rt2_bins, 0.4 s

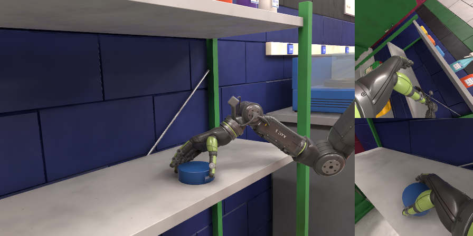R 565 -374 881, 47 43 -77, 72 -69 5, 95, tips 18 0 126, 21 115 119, 1 106 126, -15 105 121, -28 113 96. L 403 58 1139, 16 -99 6, -99 -16 3, 96, tips 15 12 123, 21 -106 124, 4 -106 125, -13 -107 122, -28 -104 102. Camera 853 382 1151, -30 -94 -15, -95 31 -5

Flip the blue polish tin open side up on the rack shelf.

0 133 129 144 91 153 135 42 128 128 128 128 128 128 128 128 128 128 128 128 128 128 128 128 128 128 128 128 128 0 128 128 128 128 128 128 128 128 128 128 128 128 128 128 128
